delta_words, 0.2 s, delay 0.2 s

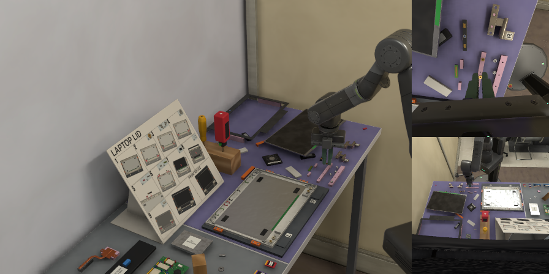R 355 1096 1599, 0 100 0, 95 0 -30, 6. Base. Camera 1142, -4 52 86, 100 7 0

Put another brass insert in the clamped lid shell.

R left 39 up 15 near 61 cw 3 open 1
